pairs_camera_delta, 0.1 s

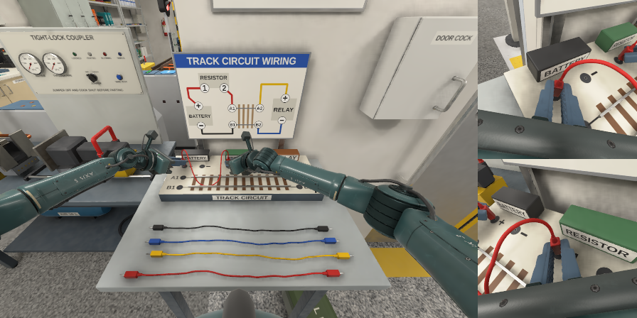R -35 13 705, -54 4 84, 77 -39 51, 12. L -221 10 700, 53 4 84, 77 40 -50, 12. Base. Head 0 37. Camera 1318, 0 -80 -60

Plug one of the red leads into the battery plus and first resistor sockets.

R: position x=+0 y=+6 z=+4 rotation rx=-0.6 ry=+0.2 rz=-0.2 grip=-12 | L: position x=+0 y=+6 z=+5 rotation rx=-0.8 ry=-0.2 rz=+0.3 grip=-12 | base forward=+0 left=+0 turn_left=+0.0
